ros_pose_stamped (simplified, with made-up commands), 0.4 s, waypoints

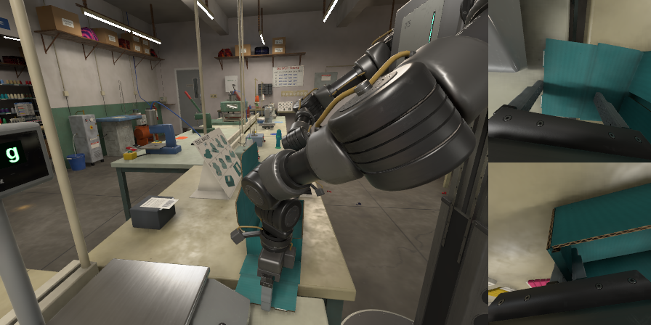R 462 -52 33, 38 -2 -93, 4 100 0, 9. L 466 293 16, 7 -5 -100, -11 -99 4, 97. Base. Camera 418 744 454, 22 -93 -28, -98 -22 -3
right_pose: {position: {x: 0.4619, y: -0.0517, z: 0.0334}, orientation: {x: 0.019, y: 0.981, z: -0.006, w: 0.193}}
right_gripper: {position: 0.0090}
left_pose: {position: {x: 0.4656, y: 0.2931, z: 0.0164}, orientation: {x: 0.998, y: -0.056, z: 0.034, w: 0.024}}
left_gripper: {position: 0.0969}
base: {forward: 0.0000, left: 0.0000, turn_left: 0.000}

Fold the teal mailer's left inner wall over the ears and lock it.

right_pose: {position: {x: 0.4618, y: -0.0515, z: 0.0296}, orientation: {x: 0.021, y: 0.982, z: -0.004, w: 0.190}}
right_gripper: {position: 0.0000}
left_pose: {position: {x: 0.4645, y: 0.2913, z: 0.0201}, orientation: {x: 0.991, y: -0.046, z: 0.115, w: 0.055}}
left_gripper: {position: 0.0961}
